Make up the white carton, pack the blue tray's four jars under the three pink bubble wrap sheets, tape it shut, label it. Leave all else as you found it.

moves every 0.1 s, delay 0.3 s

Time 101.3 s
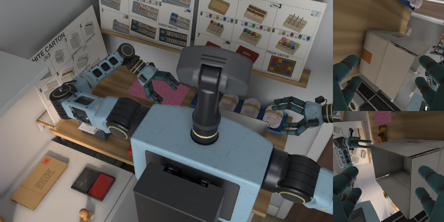C547 R595715448425554538548584476085t519449631i519551631m481551631r481449631e640709357 L500735488572556460564424509086t519551631i519449631m481449631r481550631e415704449

R466507525500500462500 L526486502534513517500
R453523514494497459500 L525487504537514518500
R447531508491497458500 L526487504538514518500
R450539507490499462500 L525487504538514518500
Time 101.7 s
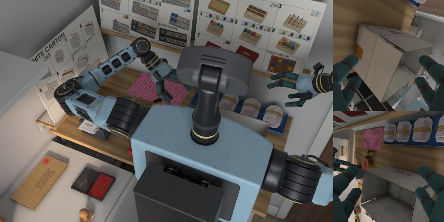C547 R594707463448571548574565483086t519449631i519551631m481551631r481449631e640706372 L510729484561571464574433495086t519551631i519449631m481449631r481551631e419705454

R458545509491502468500 L525489504538513518500
R474555512493508478500 L524497505534510517500
R488562514496512486500 L523509506529505514500
R500567516498515493500 L519529510519497510500
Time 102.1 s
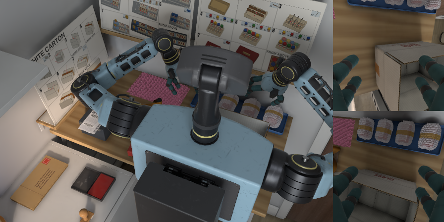C547 R579717467486591539596522481086t519449631i519551631m481551631r481449631e633702396 L518726486539592492582462457086t519551631i519449631m481449631r481551631e432706464

R506567518500515497500e487523502 L515547512511491506500
R509564521501511500500e490521499 L512561516505487503500
R511558524501507500500e490517500 L510566519502486501500
R513548527 L510564521501489500500
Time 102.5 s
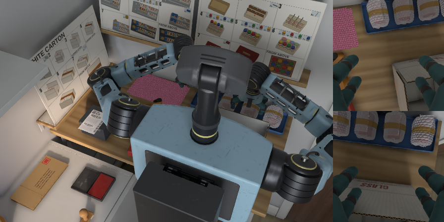C547 R573738473510594532595500469086t519449631i519551631m481551631r481449631e623706406 L525728490522595524582495444086t519551631i519449631m481449631r481551631e444706471

R515538531 L511559523500493500500
R517525534 L512549527
R517515534 L514539531
R515507529 L515526534
